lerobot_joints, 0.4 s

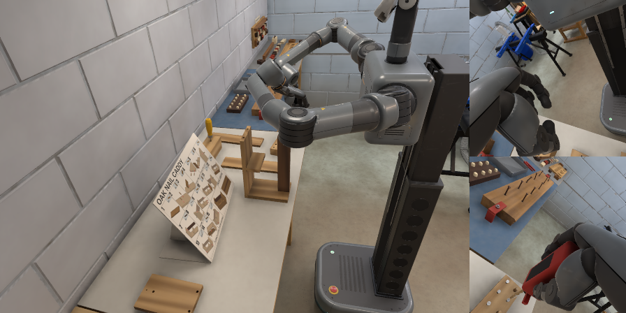R joints 77 87 -84 120 -111 106 -39, 422 -340 214, -1 -7 -100, -5 -100 7, 35, tips 17 22 123, 26 74 124, 6 74 125, -15 70 121. L joints 80 51 -70 102 -54 78 106, 371 -20 315, 1 0 -100, 74 67 1, 8, tips 17 -29 108, 25 -63 109, 6 -44 75, -13 -40 67. Torso joints 759. Base. Camera 308 1096 892, 23 -79 -57, -97 -22 -8
{"right_j1.pos": 77.1, "right_j2.pos": 87.2, "right_j3.pos": -84.2, "right_j4.pos": 119.6, "right_j5.pos": -110.9, "right_j6.pos": 105.9, "right_j7.pos": -39.5, "right_grip.pos": 37, "right_thumb_x.pos": 16.9, "right_thumb_y.pos": 22.4, "right_thumb_z.pos": 123.2, "right_index_x.pos": 26.0, "right_index_y.pos": 74.2, "right_index_z.pos": 124.3, "right_middle_x.pos": 5.6, "right_middle_y.pos": 73.8, "right_middle_z.pos": 124.9, "right_ring_x.pos": -14.7, "right_ring_y.pos": 70.1, "right_ring_z.pos": 120.7, "left_j1.pos": 79.7, "left_j2.pos": 51.1, "left_j3.pos": -69.7, "left_j4.pos": 102.4, "left_j5.pos": -53.9, "left_j6.pos": 78.1, "left_j7.pos": 105.6, "left_grip.pos": 8, "left_thumb_x.pos": 17.2, "left_thumb_y.pos": -29.0, "left_thumb_z.pos": 107.8, "left_index_x.pos": 25.4, "left_index_y.pos": -63.2, "left_index_z.pos": 109.3, "left_middle_x.pos": 5.6, "left_middle_y.pos": -43.9, "left_middle_z.pos": 74.9, "left_ring_x.pos": -13.1, "left_ring_y.pos": -40.2, "left_ring_z.pos": 66.8, "t1.pos": 758.6, "forward.pos": 0.0, "left.pos": 0.0, "turn_left.pos": 0.0}

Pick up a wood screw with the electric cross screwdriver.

{"right_j1.pos": 77.0, "right_j2.pos": 87.6, "right_j3.pos": -83.9, "right_j4.pos": 120.2, "right_j5.pos": -110.5, "right_j6.pos": 105.5, "right_j7.pos": -39.3, "right_grip.pos": 21, "right_thumb_x.pos": 23.8, "right_thumb_y.pos": 72.4, "right_thumb_z.pos": 97.2, "right_index_x.pos": 26.0, "right_index_y.pos": 54.2, "right_index_z.pos": 119.3, "right_middle_x.pos": 5.6, "right_middle_y.pos": 49.4, "right_middle_z.pos": 115.5, "right_ring_x.pos": -15.2, "right_ring_y.pos": 63.9, "right_ring_z.pos": 119.1, "left_j1.pos": 79.7, "left_j2.pos": 51.2, "left_j3.pos": -69.7, "left_j4.pos": 102.5, "left_j5.pos": -53.9, "left_j6.pos": 78.1, "left_j7.pos": 105.7, "left_grip.pos": 8, "left_thumb_x.pos": 17.3, "left_thumb_y.pos": -29.0, "left_thumb_z.pos": 107.9, "left_index_x.pos": 25.0, "left_index_y.pos": -62.4, "left_index_z.pos": 109.3, "left_middle_x.pos": 5.6, "left_middle_y.pos": -43.8, "left_middle_z.pos": 74.3, "left_ring_x.pos": -13.1, "left_ring_y.pos": -40.2, "left_ring_z.pos": 66.9, "t1.pos": 758.7, "forward.pos": 0.0, "left.pos": 0.0, "turn_left.pos": 0.0}
